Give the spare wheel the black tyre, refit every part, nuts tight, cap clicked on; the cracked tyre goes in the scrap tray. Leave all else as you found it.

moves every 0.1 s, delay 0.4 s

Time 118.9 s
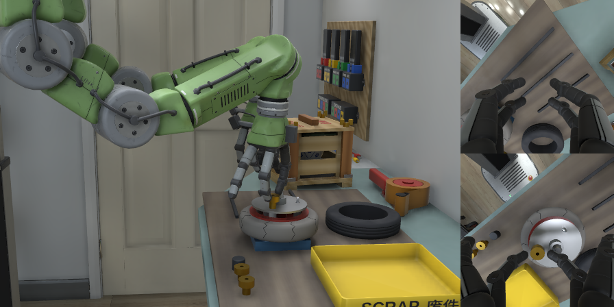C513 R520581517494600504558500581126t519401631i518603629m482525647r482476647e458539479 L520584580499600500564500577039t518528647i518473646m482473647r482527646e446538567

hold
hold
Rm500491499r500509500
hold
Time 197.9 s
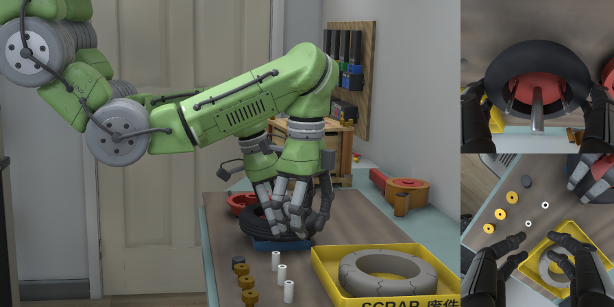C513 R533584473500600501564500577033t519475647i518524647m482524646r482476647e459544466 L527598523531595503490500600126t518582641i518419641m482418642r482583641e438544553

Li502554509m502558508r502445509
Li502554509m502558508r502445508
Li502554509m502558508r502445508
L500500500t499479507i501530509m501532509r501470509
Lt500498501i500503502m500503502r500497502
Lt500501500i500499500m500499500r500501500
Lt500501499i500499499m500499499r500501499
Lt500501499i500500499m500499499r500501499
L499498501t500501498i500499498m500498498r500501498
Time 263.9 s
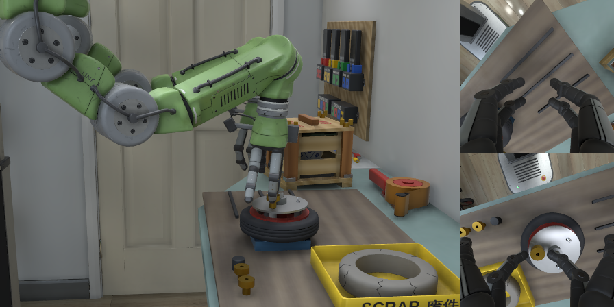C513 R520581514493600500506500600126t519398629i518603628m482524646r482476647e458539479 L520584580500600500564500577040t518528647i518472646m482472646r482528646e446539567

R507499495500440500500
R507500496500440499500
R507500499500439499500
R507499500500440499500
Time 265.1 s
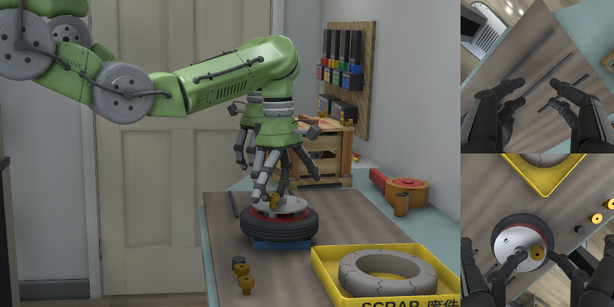C513 R527581512506600496445500417126t519398629i518603628m482524646r482476647e456530478 L520584580500600500564500577040t518528647i518472646m482472646r482528646e446540567

R495501507501440500500
R494502506500443500500
R496502503500464500500
R498500501500486500500
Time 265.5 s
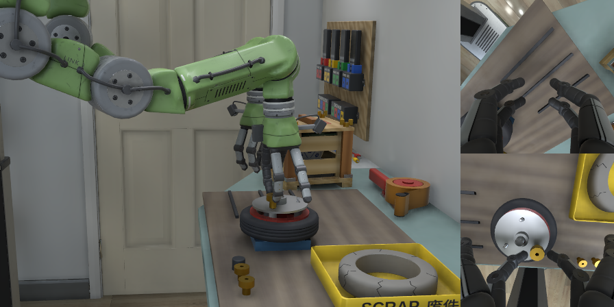C513 R528582515507600502528500404126t519398629i518603628m482524646r482476647e456527478 L520584580500600500564500577040t518528647i518472646m482472646r482528646e446539567

hold
hold
Rm500494501r500508500
R498500499
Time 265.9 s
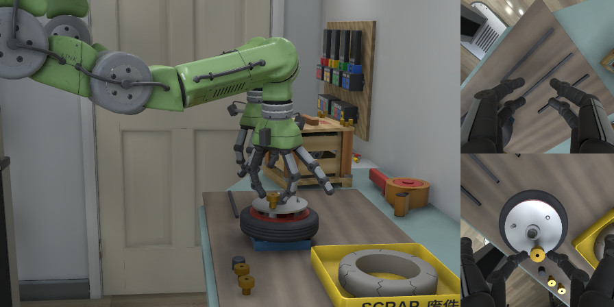C513 R526582517504600505580500440126t519398629i518603628m482524646r482476647e456525478 L520584580500600500564500577040t518528647i518472646m482472646r482528646e446539567

Rm500493500r500508499
Rm500494499r500508499
Rm500491499r500509499
hold
Rr500511497
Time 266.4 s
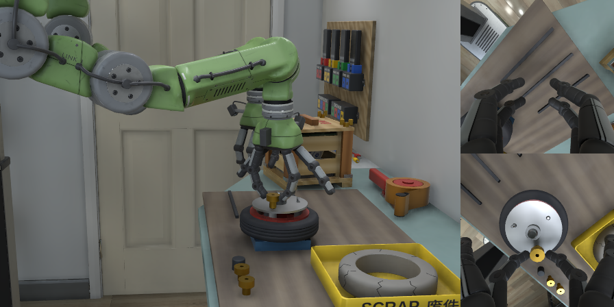C513 R526582518504600505580500441126t519398629i518603628m482521647r482480647e456525478 L520584580500600500564500577040t518528647i518472646m482472646r482528646e446539567

Rr500512496
hold
Rr500512496
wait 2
R502500496500524500500
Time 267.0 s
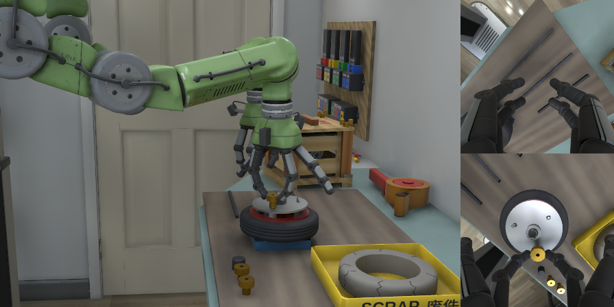C513 R526582518504600505580500440126t519398629i518603628m482519648r482482648e456525478 L519584580500600500564500577040t518528647i518472646m482472646r482528646e446539567

R504500494500548500500
R504500492500559499500
R503500491500560499500
R501500490500561500500
R499500490500561500500
R497500490500560500500
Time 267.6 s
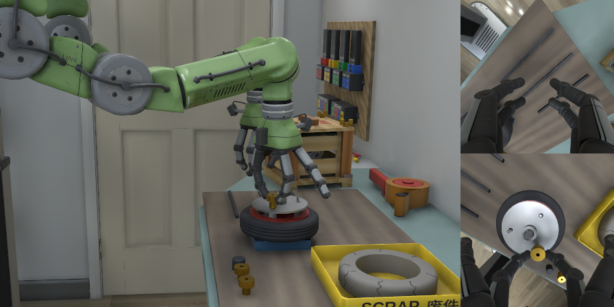C513 R527582516505600504557500418126t519398629i518603628m482519648r482482648e456526478 L519584580500600500564500577040t518528647i518472646m482472646r482528646e446540567

R496500491500560500500
R494500492499561500500
R492500493499561500500
R491500495500561500500
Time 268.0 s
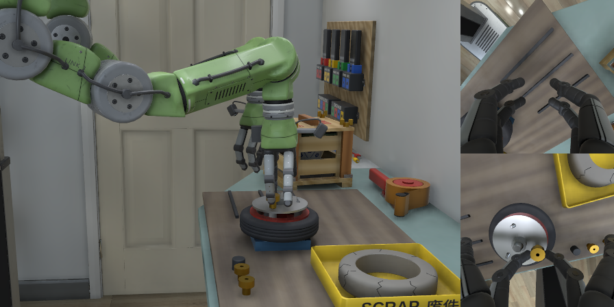C513 R528582513507600499474500403126t519398629i518603628m482519648r482482648e456529478 L519584581500600500564500577040t518528647i518472646m482472646r482528646e446539567

R490500497500561500500
R490500499500560501500
R490500501500560501500
R491500503500561501500
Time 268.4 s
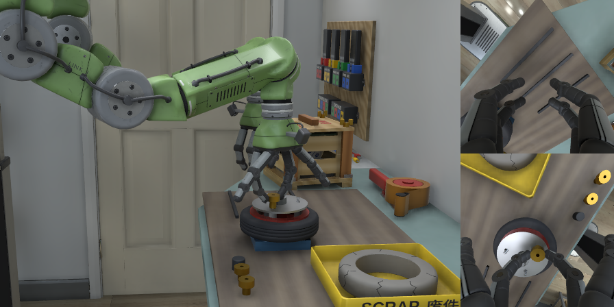C513 R526582510503600494410500457126t519398629i518603628m482519649r482482648e456532478 L520584581500600500564500577040t518528647i518472646m482472646r482528646e446539567

R492500505500561501500
R493499506500560501500
R495499507500560500500
R497500508500560500500
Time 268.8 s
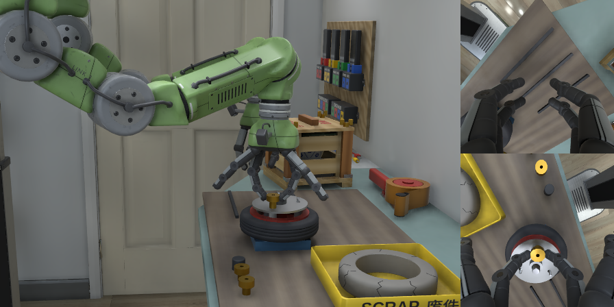C513 R522583510498600494409500541126t519398629i518603628m482519649r482482648e457535478 L520584580500600500564500577040t518528647i518472646m482472646r482528646e446540567

R498500508500560500500
R500499508500561501500
R502499508500561501500
R504500507501561500500
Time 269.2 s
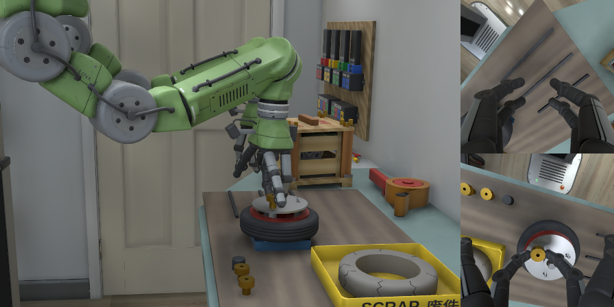C513 R520583513494600498473500596126t519398629i518603628m482519649r482483648e457538479 L520584580500600500564500577040t518528647i518472646m482472646r482528646e446540567

R506500505500560500500
R507499503500560500500
R507499502500557500500
R505500501500537500500
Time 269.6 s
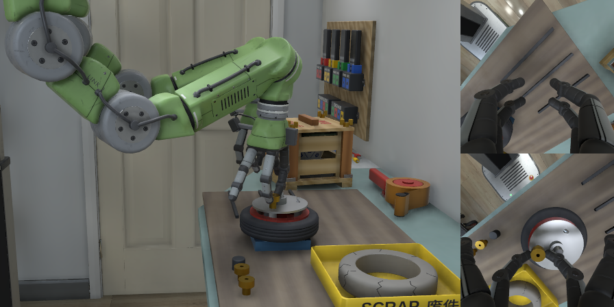C513 R520583516494600504556500583126t519398629i518603628m482519649r482483648e458542479 L520584580500600500564500577040t518528647i518472646m482472646r482528646e446540567

R502499500500515500500
hold
hold
Rm500505500r500494500
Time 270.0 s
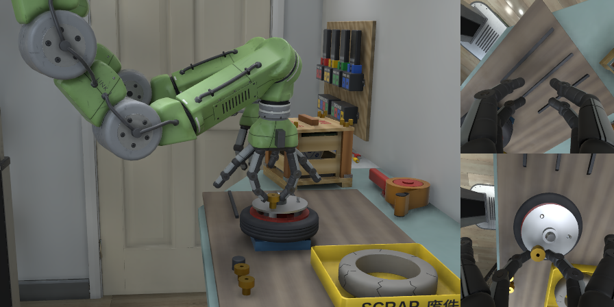C513 R523583518499600507599500512126t519398629i518603628m482519649r482483648e459545480 L519584580500600500564500577040t518528647i518472646m482472646r482528646e446540567

Rm500508500r500493500
Rm500508500r500493499
Rm500504500r500495500
Rm500499499r500498500
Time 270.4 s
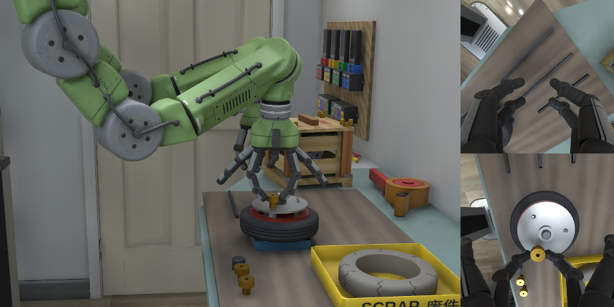C513 R524583518500600507600500499126t519398629i518603628m482519649r482482648e459545480 L519584580500600500564500577040t518528647i518472646m482472646r482528646e446540567

R498500499r500500499
Rm500498498r500501499
hold
hold
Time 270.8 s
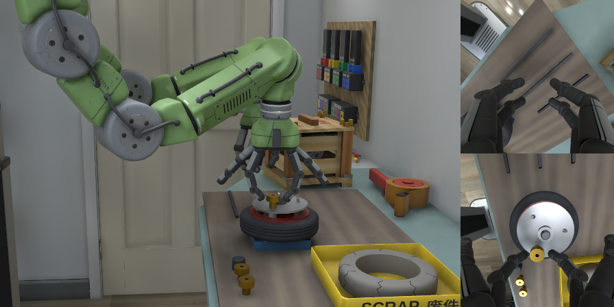C513 R524583518500600507600500499126t519398629i518603628m482526649r482475647e459545480 L520584580500600500564500577040t518528647i518472646m482472646r482528646e446539567

R496497499501476499500
R493495498501452499500
R491497496500440500500
R491498494500439500500
R493499493500439500500
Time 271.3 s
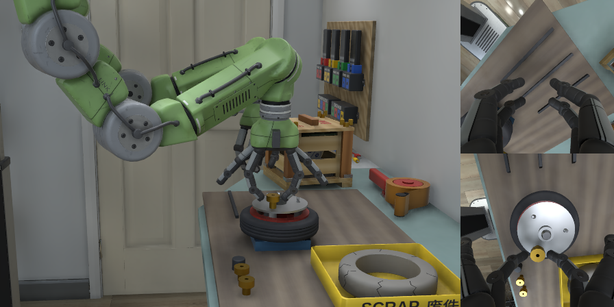C513 R524583518500600507600500499126t519398629i518603628m482524646r482476647e459545480 L520584580500600500564500577040t518528647i518472646m482472646r482528646e446540567

R495499492500439500500
R497500492500439500500
R498500491500439499500
R500500491500439499500
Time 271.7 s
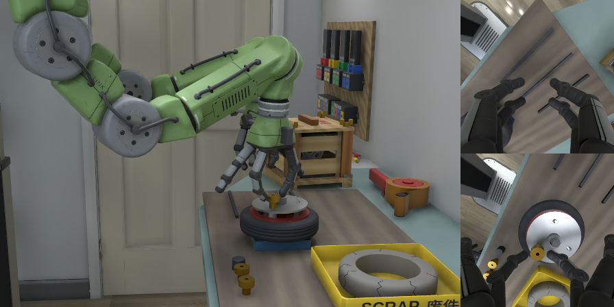C513 R521582517495600505573500568126t519398629i518603628m482524646r482476647e459543479 L520584580500600500564500577040t518528647i518472646m482472646r482528646e446539567

R501499491500439500500
R503499492500439500500
R505499493500440499500
R506500495500440499500
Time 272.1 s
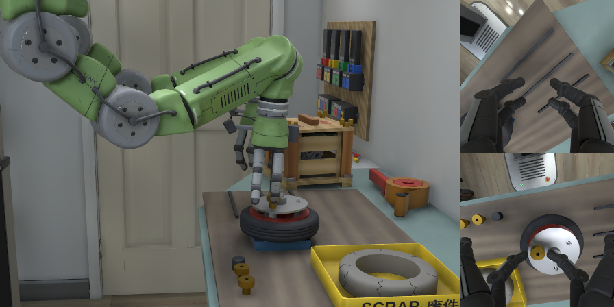C513 R520582514493600500494500600126t519398629i518603628m482524646r482476647e458539479 L520584580500600500564500577040t518528647i518472646m482472646r482528646e446539567

R507500497500440499500
R507499499500439499500
R507499500500439499500
R507499501500439500500
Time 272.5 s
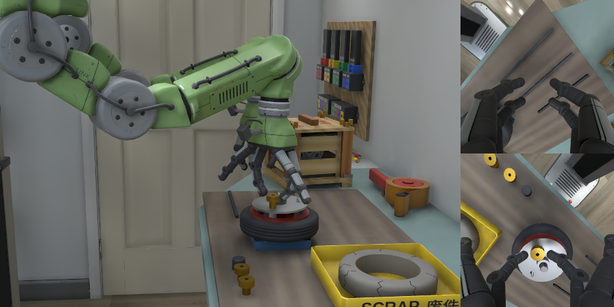C513 R521582510496600495420500560126t519398629i518603628m482524646r482476647e457536478 L520584580500600500564500577040t518528647i518472646m482472646r482528646e446539567

R507499503500440500500
R505499505500440499500
R504500506500439499500
R502499507501439499500
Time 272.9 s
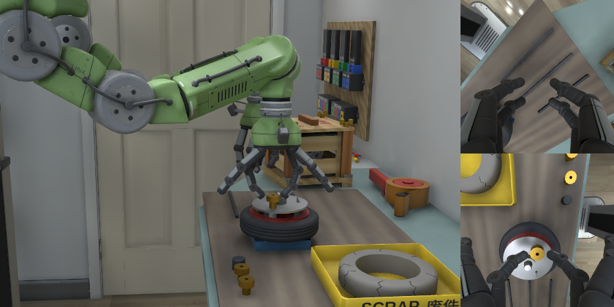C513 R525582510502600494403500478126t519398629i518603628m482524646r482476647e456533478 L520584580500600500564500577040t518528647i518472646m482472646r482528646e446539567

R501499508501440500500
R499499508500440500500
R497499508500440499500
R495501507501439499500
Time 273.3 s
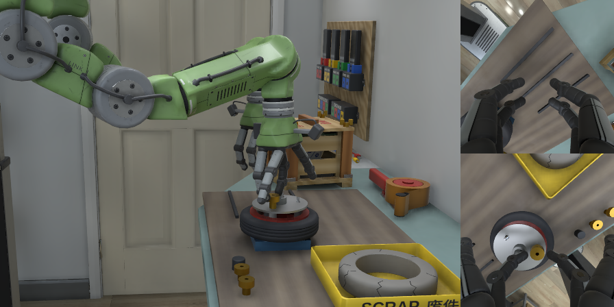C513 R528582512506600497454500411126t519398629i518603628m482524646r482476647e456531478 L520584580500600500564500577040t518528647i518472646m482472646r482528646e446539567

R494503505501443500500
R496502502500464500500
R498500501500486500500
hold
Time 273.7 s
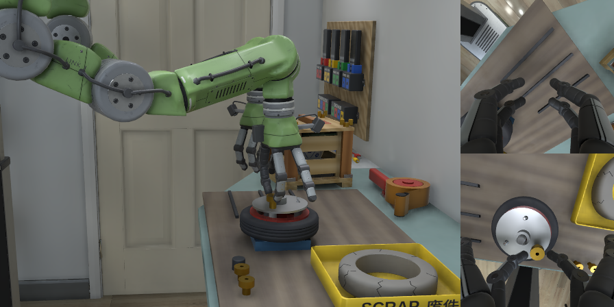C513 R528581516506600502538500408126t519398629i518603628m482524646r482476647e456528478 L520584580500600500564500577040t518528647i518472646m482472646r482528646e446539567

Re499490499
hold
R499499499
Re499495499
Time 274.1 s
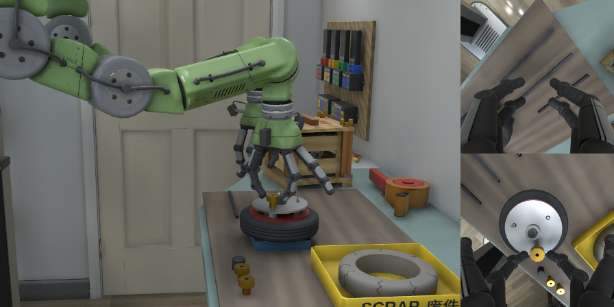C513 R526582517504600506581500441126t519398629i518603628m482524646r482476647e456527478 L520584580500600500564500577040t518528647i518472646m482472646r482528646e446539567

hold
hold
Rm500493500r500507500
hold
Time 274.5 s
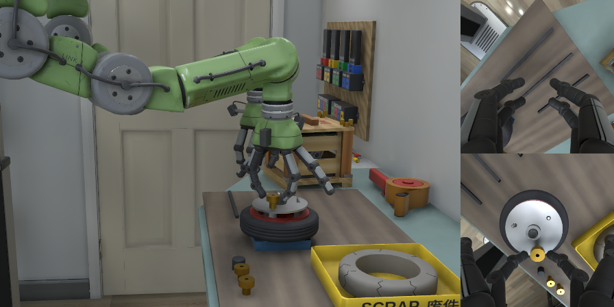C513 R526582518504600506581500441126t519398629i518603628m482524646r482476647e456526478 L520584580500600500564500577040t518528647i518472646m482472646r482528646e446539567

Rm500493500r500507500
Rm500494500r500507500
Rm500493500r500507500
Rm500492499r500508499
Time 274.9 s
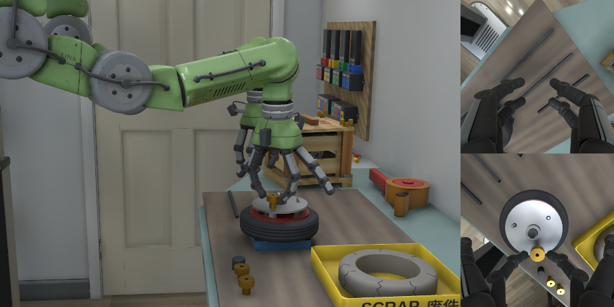C513 R526582517504600506581500441126t519398629i518603628m482523646r482477647e456525478 L520584580500600500564500577040t518528647i518472646m482472646r482528646e446539567

Rm500491499r500510498
Rm500489497r500512496
Rm500487496
Rr500513496
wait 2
R501500497500524500500
R503500494500548500500
R504501492500560500500
R502501491500561500500
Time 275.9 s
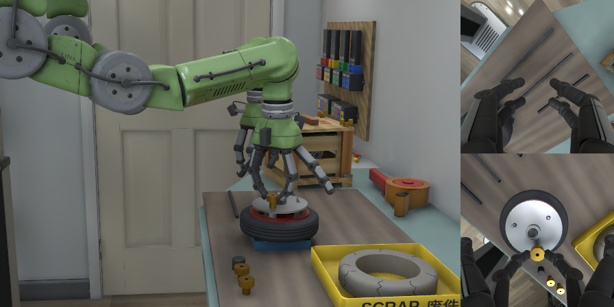C513 R526582517504600506581500441126t519398629i518603628m482518648r482482648e456525478 L520584580500600500564500577040t518528647i518472646m482472646r482528646e446539567

R500500491500561500500
R498500491500561500500
R497500491499560500500
R495500492499560500500
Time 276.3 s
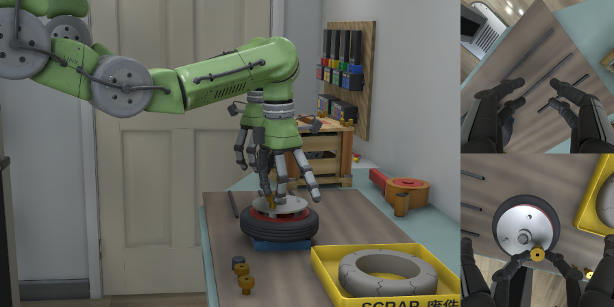C513 R528582515506600502528500404126t519398629i518603628m482518648r482482648e456527478 L520584580500600500564500577040t518528647i518472646m482472646r482528646e446539567

R493500493499561500500
R492500494500561500500
R491500496500561500500
R491500497500560500500
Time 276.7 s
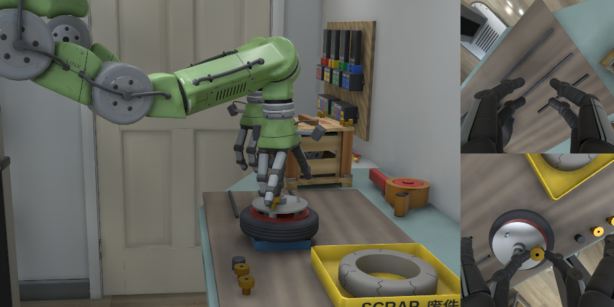C513 R527582512505600496445500417126t519398629i518603628m482518648r482482648e456530478 L520584580500600500564500577040t518528647i518472646m482472646r482528646e446540567

R491501499500560500500
R491500501500561501500
R492500503500561501500
R493500505500560501500
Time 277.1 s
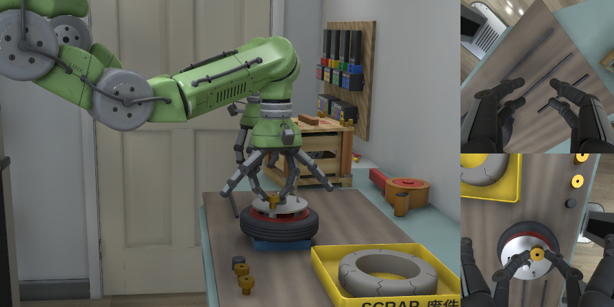C513 R524582510501600494401500489126t519398629i518603628m482518648r482481648e456532478 L520584580500600500564500577040t518528647i518472646m482472646r482528646e446539567

R494500506500561501500e502504501
R495500507500561501500
R497500507500561501500
R499500508500561500500
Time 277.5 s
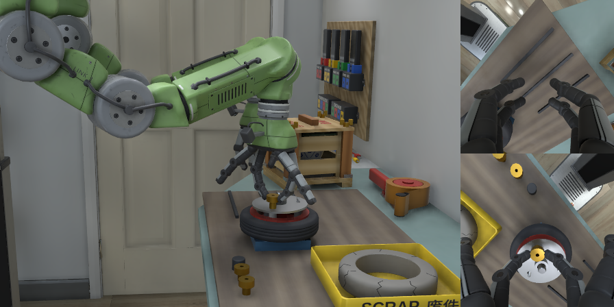C513 R521582511496600495427500568126t519398629i518603628m482518648r482482648e457535478 L519584580500600500564500577040t518528647i518472646m482472646r482528646e446540567

R501500507500561500500
R502500507500560501500
R504500506500561501500
R505500505500561500500
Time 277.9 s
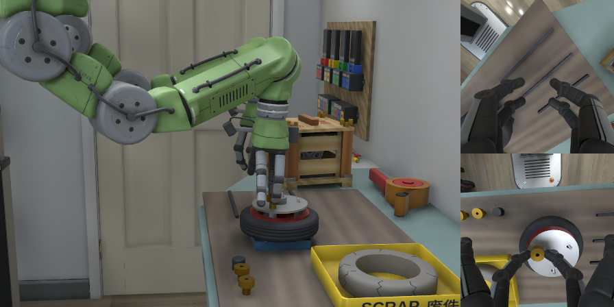C513 R520582514493600501505500600126t519398629i518603628m482518648r482482648e457538479 L520584580500600500564500577040t518528647i518472646m482472646r482528646e446539567

R506500503500561500500
R506500501501556500500
R504500500501537500500
R501500500500515500500
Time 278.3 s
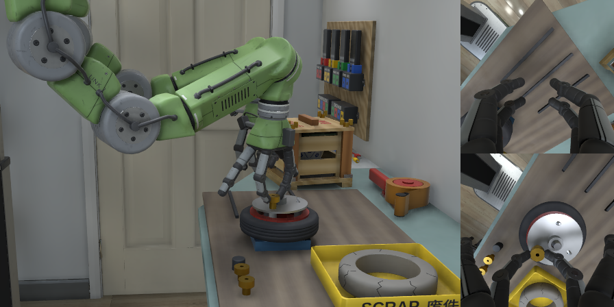C513 R521582517496600505580500560126t519398629i518603628m482518648r482482648e458542479 L520584580500600500564500577040t518528647i518472646m482472646r482528646e446539567

hold
hold
Rm500506500r500494500
Rm500507500r500493500
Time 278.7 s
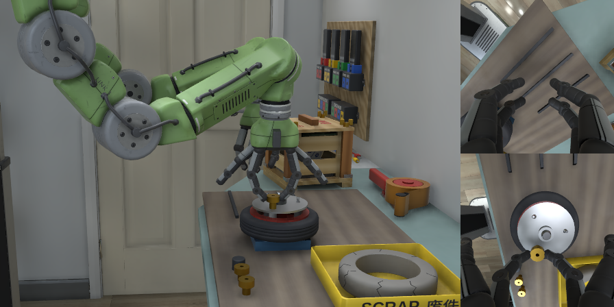C513 R524582518500600507600500500126t519398629i518603628m482518648r482482648e459544479 L520584580500600500564500577040t518528647i518472646m482472646r482528646e446539567

R499500499m500507499
Rm500505499r500495499
Rm500501499r500499499
hold
hold
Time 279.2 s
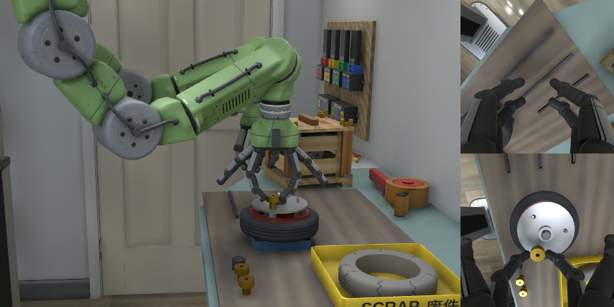C513 R524583518500600507600500499126t519398629i518603628m482522648r482478648e459544480 L520584580500600500564500577040t518528647i518472646m482472646r482528646e446539567

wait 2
R496497499500476500500
R492495498500452500500r500500499
R491496496500440500500
R492498495501439500500
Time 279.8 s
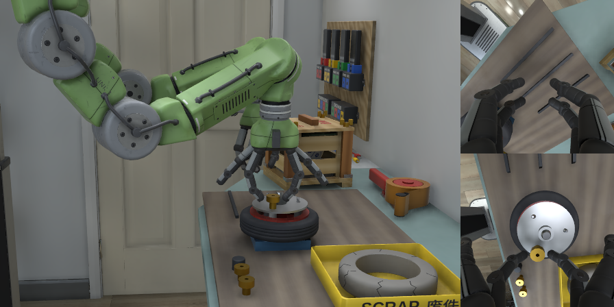C513 R524583518500600507600500500126t519398629i518603628m482525647r482475647e459544480 L520584580500600500564500577040t518528647i518472646m482472646r482528646e446539567

R493500493501439500500
R495500492500439500500
R497500491500439499500
R498499491500440499500
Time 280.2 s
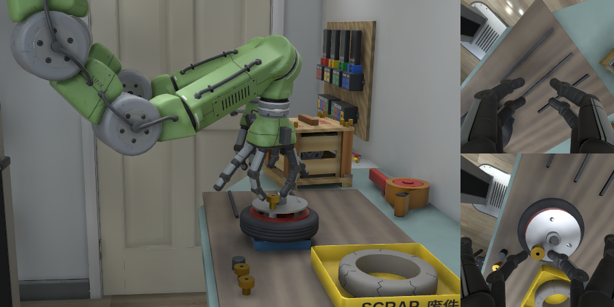C513 R521581517496600505580500560126t519398629i518603628m482525647r482475646e459543479 L520584580500600500564500577040t518528647i518472646m482472646r482528646e446539567

R499499491500439500500m500500499
R501499492500439500500
R504500492500440499500
R505500493500440499500
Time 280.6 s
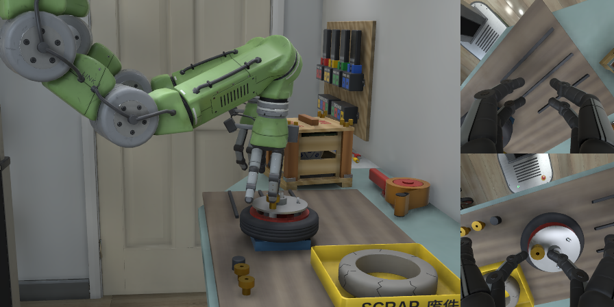C513 R520582514493600501505499600126t519398629i518603628m482525647r482475646e458539479 L520584580500600500564500577040t518528647i518472646m482472646r482528646e446539567

R506499495500439500500
R507499497500439500500
R507499498500439499500
R507499499500440499500
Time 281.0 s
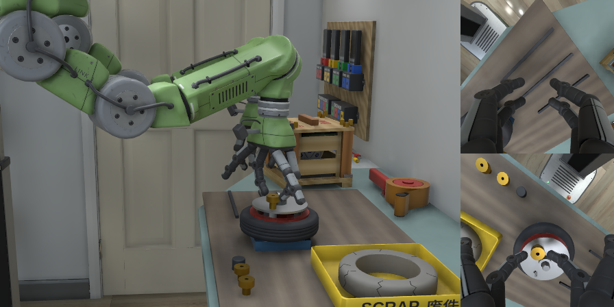C513 R521582511495600495427500569126t519398629i518603628m482524646r482475646e457535478 L520584580500600500564500577040t518528647i518472646m482472646r482528646e446539567

R507499502500440499500
R507500504500439499500
R506499505500439499500
R504499506500440500500
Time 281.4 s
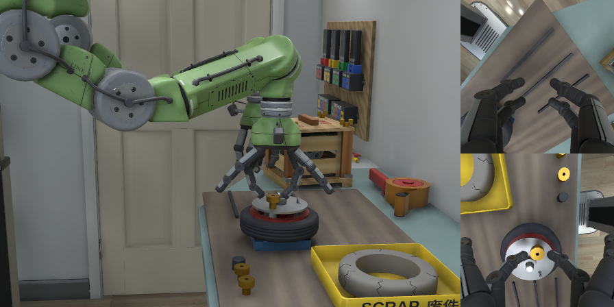C513 R524582510501600493401500488126t519398629i518603628m482524646r482475646e457532478 L520584580500600500564500577040t518528647i518472646m482472646r482528646e446539567

R502500507500440500500
R501499507501439500500
R499499507501439500500
R497500507501440499500
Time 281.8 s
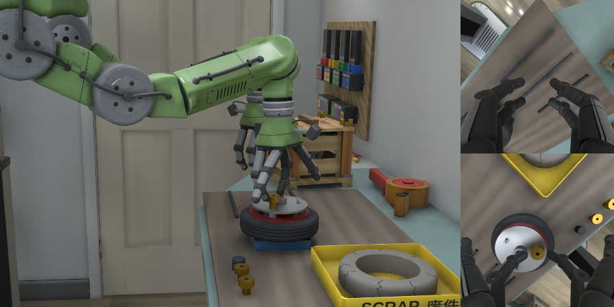C513 R528581512506600496445500417126t519398629i518603628m482524646r482475646e456530478 L520584580500600500564500577040t518528647i518472646m482472646r482528646e446539567

R495501507501440499500
R494502506500444500500
R495502504500463500500
hold
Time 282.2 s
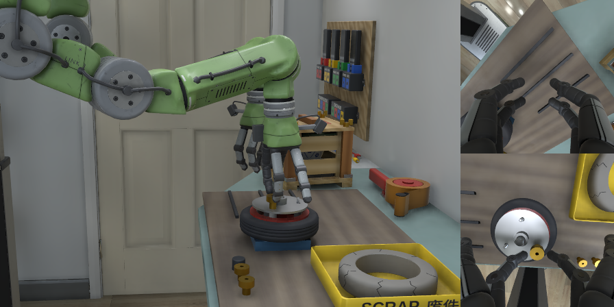C513 R528581515506600502529500404126t519398629i518603628m482524646r482475646e456528478 L520584580500600500564500577040t518528647i518472646m482472646r482528646e446539567

hold
R499499499500500500500
hold
hold
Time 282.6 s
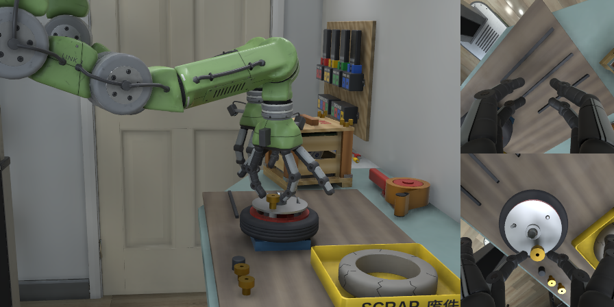C513 R526583518504600505580500441126t519398629i518603628m482524646r482475646e456526478 L520584580500600500564500577040t518528647i518472646m482472646r482528646e446539567

Rm500494501r500507500
Rr500507501
Rm500493500r500507500
Rm500494500r500507500
Rm500492499r500508499
Rm500492499r500509499
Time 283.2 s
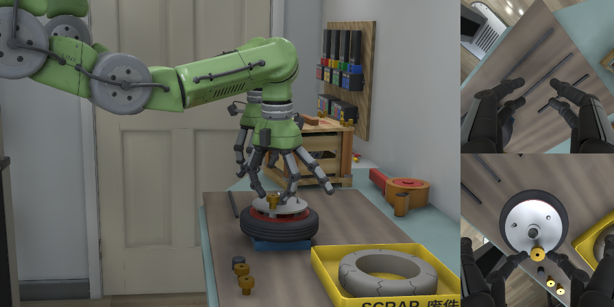C513 R526582517504600505581500441126t519398629i518603628m482523646r482476646e456526478 L520584580500600500564500577040t518528647i518472646m482472646r482528646e446539567

Rm500490498r500510498
Rm500489497r500512496
Rm500488496
Rr500513496
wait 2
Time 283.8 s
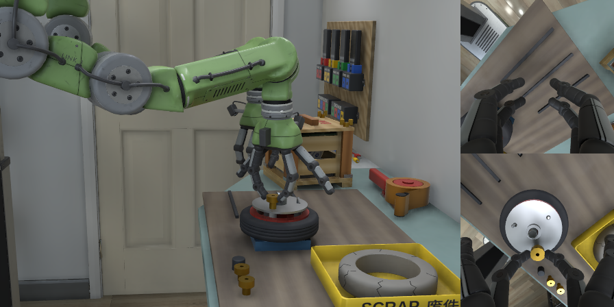C513 R526582517504600505581500441126t519398629i518603628m482519648r482481648e456526478 L519584580500600500564500577040t518528647i518472646m482472646r482528646e446539567

R501500497500524500500
R504500494500548500500
R504500492500560500500
R502500492500561500500
R500500491500561500500
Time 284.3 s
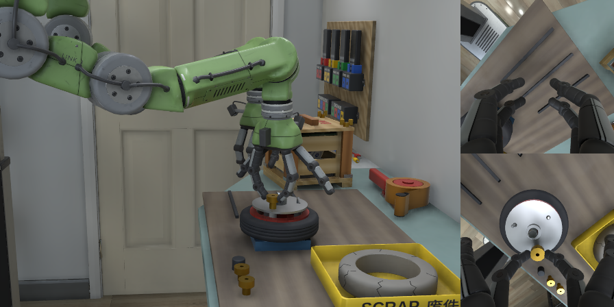C513 R526582518504600505581500441126t519398629i518603628m482519648r482482648e456526478 L520584580500600500564500577040t518528647i518472646m482472646r482528646e446539567

R499500491500560500500
R497500491500560500500
R495500492499560500500
R494500493499561500500
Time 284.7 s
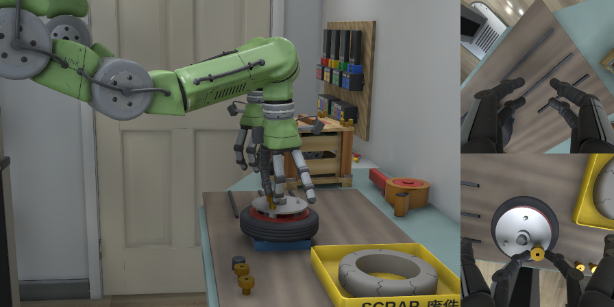C513 R528582515506600501517500401126t519398629i518603628m482518648r482482648e456528478 L520584580500600500564500577040t518528647i518472646m482472646r482528646e446539567

R493500494499561500500
R491500495500560500500
R491500497500561500500
R491500499500561501500
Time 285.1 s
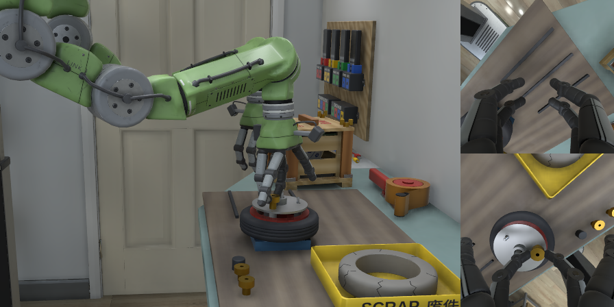C513 R527582511505600496436500423126t519398629i518603628m482518648r482482648e456531478 L520584580500600500564500577040t518528647i518472646m482472646r482528646e446539567

R491499501500561501500
R491500503500561500500
R492500505500560500500
R494499506500560501500
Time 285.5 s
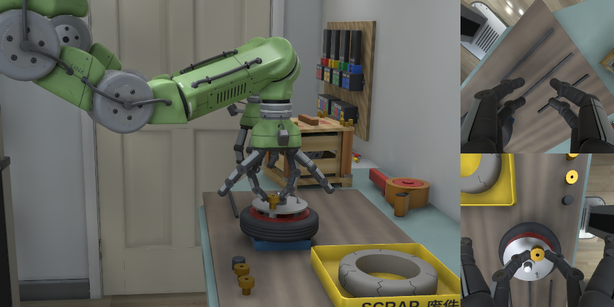C513 R524583510500600493400500499126t519398629i518603628m482518648r482482648e456534478 L520584580500600500564500577040t518528647i518472646m482472646r482528646e446539567

R495500507500561501500
R497500507500561501500
R499499508500560500500
R501500507500560500500
